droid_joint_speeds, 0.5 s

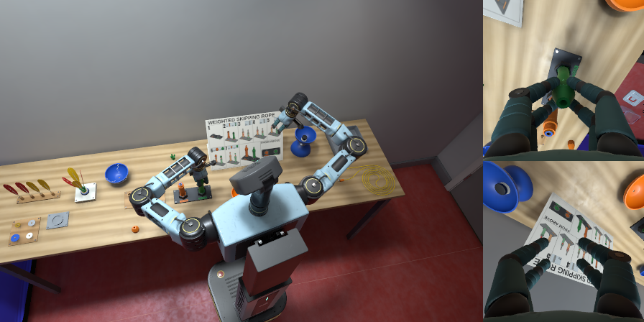R joints 99 75 -86 105 -87 86 97, 492 -346 322, 24 10 -97, -39 92 0, 42, tips 19 -29 131, 19 29 131, -19 29 131, -19 -29 131. L joints 73 36 -86 103 -105 87 -108, 446 104 140, 0 0 -100, -100 -8 0, 9, tips 19 12 130, 19 -13 130, -19 -13 130, -19 12 131. Torso joints 767. Base. Camera -336 275 1541, 49 -25 -84, -39 -92 4

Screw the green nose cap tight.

[0.00, 0.00, 0.00, 0.00, 0.00, 0.00, 0.00, 0.63, 0.000, 0.000, 0.000, 0.000, 0.000, 0.000, 0.000, 0.000, 0.000, 0.000, 0.000, 0.000, 0.06, 0.00, -0.07, 0.00, 0.04, -0.04, -1.10, 0.93, 0.000, 0.007, 0.002, 0.000, -0.008, 0.004, 0.000, -0.009, 0.004, 0.000, 0.009, 0.004, 0.000, 0.000, 0.000, 0.000]
